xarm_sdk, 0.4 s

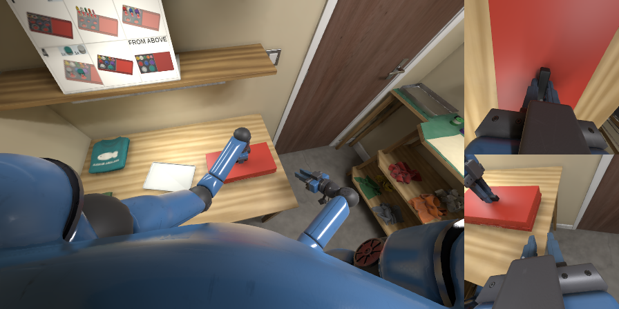R 455 -287 127, 63 52 -58, 64 -77 0, 24. L 516 20 82, 0 -1 -100, -93 -36 0, 18. Base. Camera 98 9 851, 50 7 -86, 14 -99 0
right.set_servo_cartesian([455.0, -287.1, 127.1, -179.9, -54.7, 39.9])
right.set_gripper_position(220)
left.set_servo_cartesian([515.7, 19.7, 82.1, 180.0, -0.6, -69.0])
left.set_gripper_position(159)
base.move(0.0, 0.0, 0.0)

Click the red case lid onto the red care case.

right.set_servo_cartesian([454.2, -286.9, 127.1, -180.0, -54.7, 39.9])
left.set_servo_cartesian([515.7, 19.5, 81.4, 180.0, -0.1, -69.0])
left.set_gripper_position(3)
base.move(0.0, -0.2, 0.0)
